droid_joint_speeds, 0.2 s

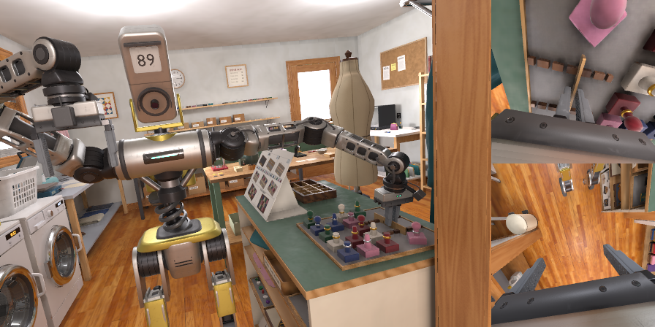R joints 138 36 -105 98 -50 99 -120, 378 -142 385, 0 0 -100, 0 100 0, 110. L joints 40 94 -72 60 -77 72 -37, 215 696 31, -17 0 -98, -4 -100 0, 11. Torso joints 477. Base. Camera 1002 55 447, -96 21 -17, 23 97 -12

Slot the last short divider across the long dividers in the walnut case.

[0.00, 0.00, 0.00, 0.00, 0.00, 0.00, 0.00, 0.00, 0.00, 0.00, 0.00, -0.01, 0.00, 0.00, 0.00, 1.00, 0.000, 0.000, 0.000, 0.00]
